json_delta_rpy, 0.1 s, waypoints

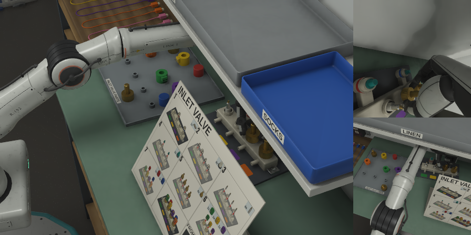R 823 -100 67, -26 -35 -90, 76 -65 3, 18, tips 21 39 176, 22 91 178, 9 64 88, -14 61 80, -31 59 72. Base. Camera 407 -1131 1130, 14 72 -68, 98 -22 -3

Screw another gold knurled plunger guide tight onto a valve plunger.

{"arm": {"position": {"x": -0.2, "y": 0.7, "z": -0.1}, "rotation": {"roll": -4.3, "pitch": 3.6, "yaw": 26.3}, "grip": 0.17, "thumb": {"thumb_x": -0.2, "thumb_y": -4.4, "thumb_z": 0.1}, "index": {"index_x": -0.2, "index_y": 5.8, "index_z": 0.2}, "middle": {"middle_x": 0.0, "middle_y": 0.0, "middle_z": 1.5}, "ring": {"ring_x": 0.3, "ring_y": -0.3, "ring_z": 0.1}, "little": {"little_x": 0.3, "little_y": -0.5, "little_z": 0.9}}, "base": {"forward": 0.1, "left": -0.4, "turn_left": 0.0}}
